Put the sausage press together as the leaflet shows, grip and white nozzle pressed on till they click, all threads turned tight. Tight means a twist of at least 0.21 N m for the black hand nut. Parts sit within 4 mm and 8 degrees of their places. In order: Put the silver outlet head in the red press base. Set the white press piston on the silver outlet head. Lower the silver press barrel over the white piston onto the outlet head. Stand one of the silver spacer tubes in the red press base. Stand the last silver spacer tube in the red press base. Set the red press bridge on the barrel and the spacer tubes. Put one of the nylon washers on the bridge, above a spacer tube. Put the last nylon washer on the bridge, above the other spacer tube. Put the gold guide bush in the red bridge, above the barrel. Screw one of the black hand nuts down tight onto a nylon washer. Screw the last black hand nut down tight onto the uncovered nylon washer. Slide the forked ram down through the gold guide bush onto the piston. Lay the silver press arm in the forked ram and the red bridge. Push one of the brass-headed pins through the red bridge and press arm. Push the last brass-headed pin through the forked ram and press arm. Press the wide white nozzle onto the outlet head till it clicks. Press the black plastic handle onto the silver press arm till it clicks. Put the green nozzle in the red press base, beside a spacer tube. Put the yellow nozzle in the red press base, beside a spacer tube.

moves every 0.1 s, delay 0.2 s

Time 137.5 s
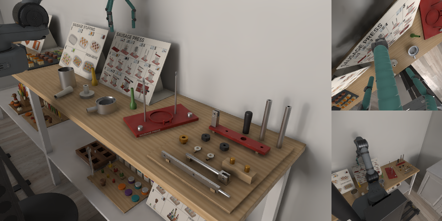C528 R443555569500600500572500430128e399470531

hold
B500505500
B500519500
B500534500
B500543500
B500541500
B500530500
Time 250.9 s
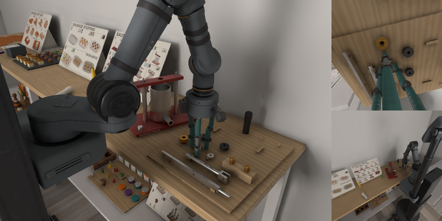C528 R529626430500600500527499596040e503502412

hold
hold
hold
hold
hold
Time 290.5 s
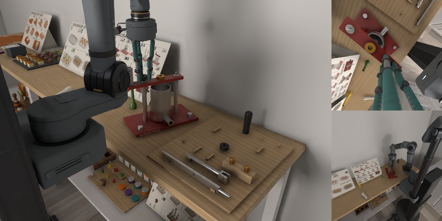C528 R479579476500600500525500403030e458490423

R501499500500553500500
R501499500500553500500
R501499500500554500500
R501499500500553500500
R501499500500553500500
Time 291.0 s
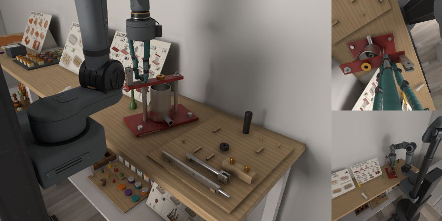C528 R479579476500600501432500426030e452490426

R501499499500553500500
R501499499500553500500
R500499499500553500500
R500499499500553500500
R500499499499549500500
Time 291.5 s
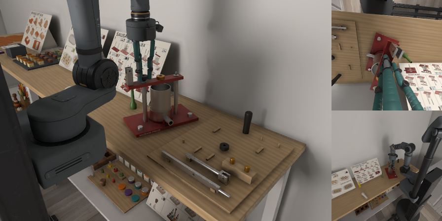C528 R479579476500600501402500518030e446490429

R500499499500530500500
R500499499500510500500
hold
hold
R500499499500500500510
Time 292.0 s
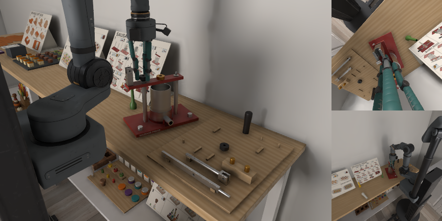C528 R480579476500600501427500569030e443490431

R500500499500496500507e498500503
R500500499499477500500e499500502
R499500501499457500500
R500500501500449500500
R501500500500447500500
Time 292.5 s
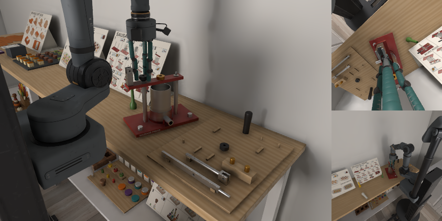C528 R479579476500600500413500550037e444490432

R500500499500446500500
R500500500500447500500
R500500500500448501500
R500500500500449501500e515500491
R501500500501449500500
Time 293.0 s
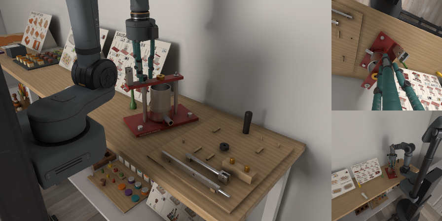C528 R480579476501600500412501453037e449490428

R501500499501447500500
R500500500500447501500
R499500501500447501500
R500500500500446500500
R500500499500446500500
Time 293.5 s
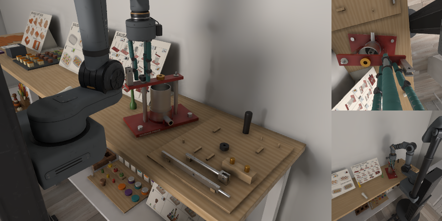C528 R479579476500600500502500400037e455490424

R500500500500447501500
R500500500500448501500
R501500500500447500500
R500500500500446500500
R500500500500446500500
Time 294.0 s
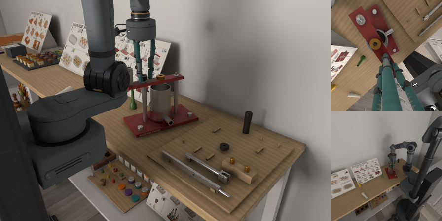C528 R480579476500600500586500449037e460490422

R500500500500447500500
R500500500500447500500
R500500500500447500500
R500500500499447500500
R500500500499447500500
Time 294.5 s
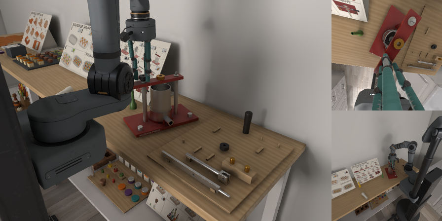C528 R479579476501600501593499537037e464490420

R501500501500447501500
R501500500500447501500
R500500500500447500500
R500500500500450500463
R500500500500472500500
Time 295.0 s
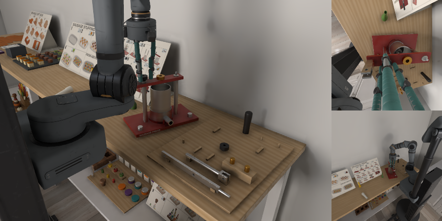C528 R480579476500600500517500598037e467490420

R500500500500500500500
R500500500500526500500
R501500500500544500500
R501500500500552500500
R501500499500553500500
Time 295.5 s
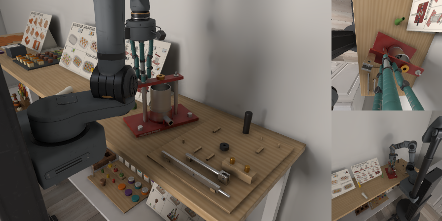C528 R479579476500600500518500598030e467490420

R501500500500553500500
R501500500500553500500
R501499500500553500500
R500499500500553500500
R500499500500553500500
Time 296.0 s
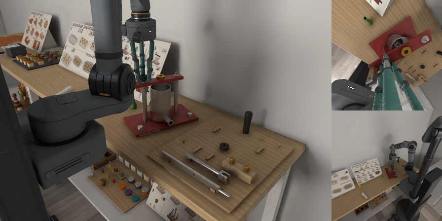C528 R479579476500600500589500547030e464490421

R500499500500553500500
R500499500500553500500
R500499500500553500500
R500499500500553500500
R500499500500553500500
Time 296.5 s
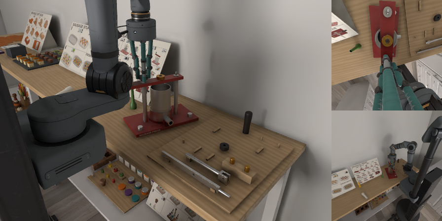C528 R479580476500600501587500450030e460490422

R500499500500553500500
R500499500500553500500
R500499500500553500500
R500499500500553500500
R500499500500553500500
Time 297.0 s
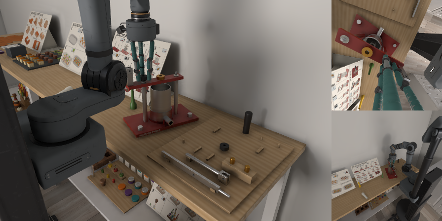C528 R479580476500600501503501400030e455490424

R501499500500553500500
R501499500500553500500
R501499500500553500500e493500505
R501499500500553500500
R501499500500553500500
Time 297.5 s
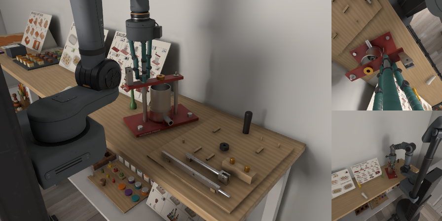C528 R479580476500600500417500444030e449490427

R501499500500553500500
R501499500500553500500
R501499500500552500500
R500499500500550500500
R500499500500533500500e491500507
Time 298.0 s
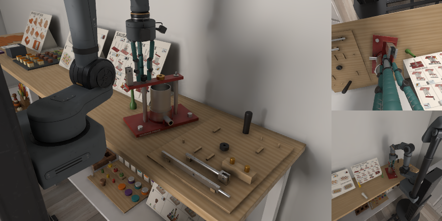C528 R479580476500600500408500540030e444490431

hold
hold
hold
hold
hold
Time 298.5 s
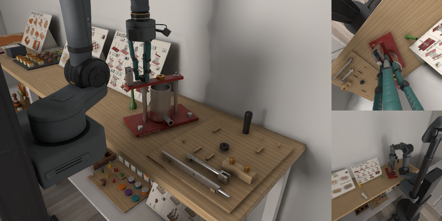C528 R479580476500600500431500572030e442490433

R500498500
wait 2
R500498500500500500510
R500498500500497500507e497500503
R500499500500478500500e498500502
R500501500500457500500
R501501499500448500500
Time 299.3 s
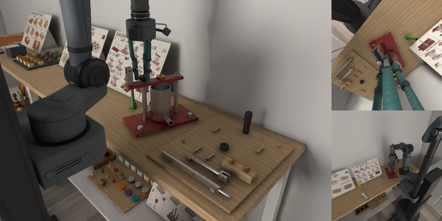C528 R480579476500600500426500567037e441490434

R501500499500447500500
R500500500500447500500
R499500500500446501500
R500500500500446501500
R500500500500447500500
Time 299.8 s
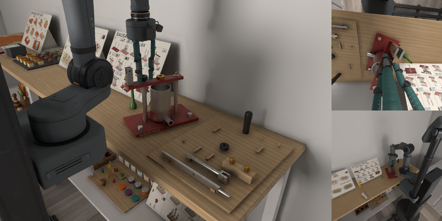C528 R479579476500600500406500466037e445490430

R500500500500448500500
R500500500500448501500
R501500500500448501500e515500491
R501500500501447500500
R500500499501447500500
